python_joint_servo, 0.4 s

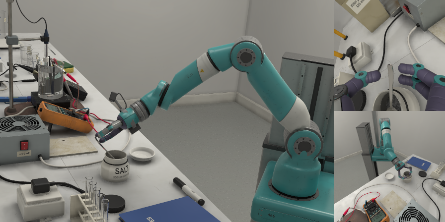R joints 80 34 99 93 37 -7, 277 -537 1002, 63 -60 -49, -77 -38 -52, 24, tips 0 -19 108, 10 19 110, -10 19 110. Torso joints 526. Camera 1486 40 1592, -89 -28 -35, -33 94 9
arm.servo_j([1.389, 0.588, 1.722, 1.617, 0.640, -0.117])
arm.gripper.move(0.024)
arm.move_thumb(0.000, -0.019, 0.108)
arm.move_index(0.010, 0.019, 0.110)
arm.move_middle(-0.010, 0.019, 0.110)
torso.move(0.526)

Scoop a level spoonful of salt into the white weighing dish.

arm.servo_j([1.421, 0.630, 1.694, 1.569, 0.763, -0.159])
arm.move_middle(-0.010, 0.019, 0.109)
